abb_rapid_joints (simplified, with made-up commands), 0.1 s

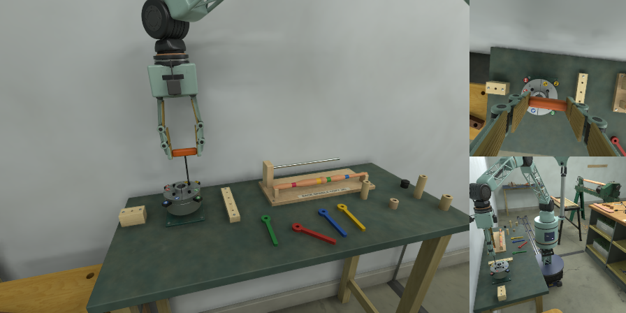R joints 39 40 75 0 65 52, 726 -568 1077, 0 0 -100, -100 3 0, 73. Torso joints 75. Base. Camera 699 93 1325, -17 -90 -40, -98 21 -4
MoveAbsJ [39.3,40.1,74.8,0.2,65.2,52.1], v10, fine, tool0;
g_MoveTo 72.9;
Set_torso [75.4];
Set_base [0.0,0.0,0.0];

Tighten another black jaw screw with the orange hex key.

MoveAbsJ [39.3,40.1,74.7,0.2,65.3,31.6], v10, fine, tool0;
g_MoveTo 63.5;
Set_base [-0.1,0.0,0.0];
